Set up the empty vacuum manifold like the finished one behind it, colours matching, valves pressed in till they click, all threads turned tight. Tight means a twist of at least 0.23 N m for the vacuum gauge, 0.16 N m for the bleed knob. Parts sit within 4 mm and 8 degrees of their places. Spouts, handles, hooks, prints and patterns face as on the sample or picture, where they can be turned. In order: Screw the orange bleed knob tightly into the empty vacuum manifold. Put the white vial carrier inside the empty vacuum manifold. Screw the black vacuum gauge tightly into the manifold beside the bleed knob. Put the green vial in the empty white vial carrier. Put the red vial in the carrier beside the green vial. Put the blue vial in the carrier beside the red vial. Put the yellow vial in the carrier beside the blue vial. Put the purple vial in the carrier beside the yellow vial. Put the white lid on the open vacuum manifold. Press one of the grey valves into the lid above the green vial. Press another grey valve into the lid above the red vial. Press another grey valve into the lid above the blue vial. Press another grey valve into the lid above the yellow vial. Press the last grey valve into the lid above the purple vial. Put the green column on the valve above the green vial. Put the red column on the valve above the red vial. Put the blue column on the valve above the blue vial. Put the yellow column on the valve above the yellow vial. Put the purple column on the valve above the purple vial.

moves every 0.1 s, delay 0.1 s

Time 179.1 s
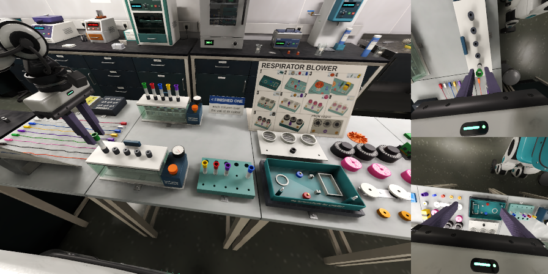C545 R603538277500600500401500515128e631505216 L412582329499600500487500401031e371526268 E509546

L503485500500500500504
L515482499e505490507
L530483497e509487513
L546493496500500500500e514487520
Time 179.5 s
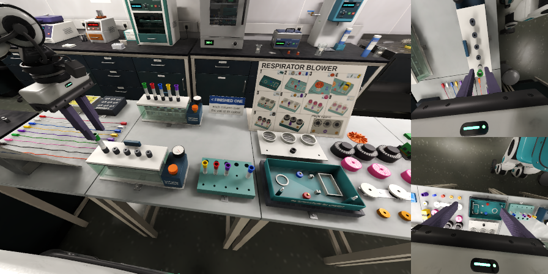C545 R603538277500600500401500515128e631505216 L416576329499600500487500401031e372524269 E509546

L556504495
L559511494
L559513494
L559514494
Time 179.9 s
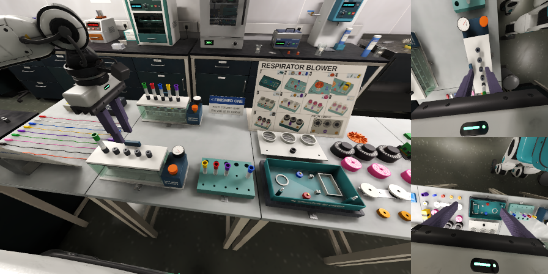C545 R603538277500600500401500515128e631505216 L440578327499600500487500401035e380519280 E509546

L559514494e534493530
L558515495e538493529
L558515495e541496528
L558515495e544499526
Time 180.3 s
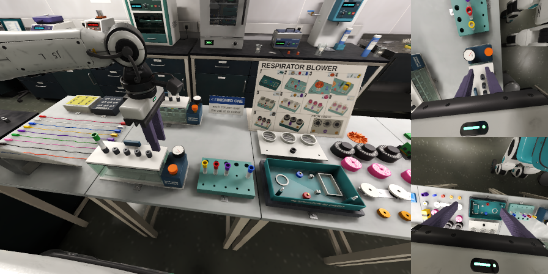C545 R603538277500600500401500515128e631505216 L466584324498600500487500401035e395516294 E509546

L558516495e546501523
L558517495
L557517494
L553518495
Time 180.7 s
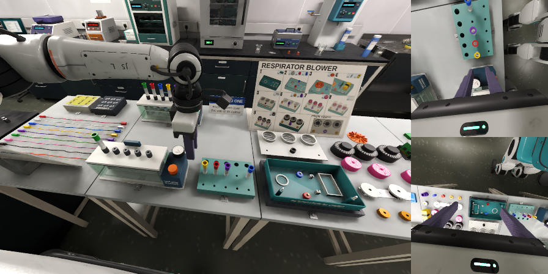C545 R603538277500600500401500515128e631505216 L492591322498600500487500401035e417517305 E509546

L545519496
L528517498
L512514500
L503509501
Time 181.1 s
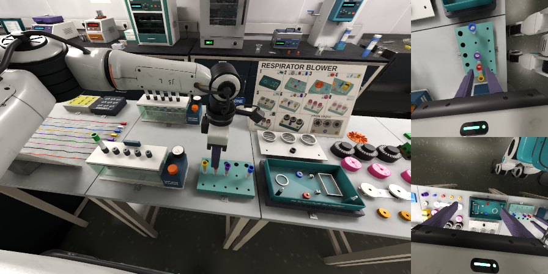C545 R603538277500600500401500515128e631505216 L508599321499600500487500401035e435521310 E509546

hold
hold
hold
L500506500
L500514499
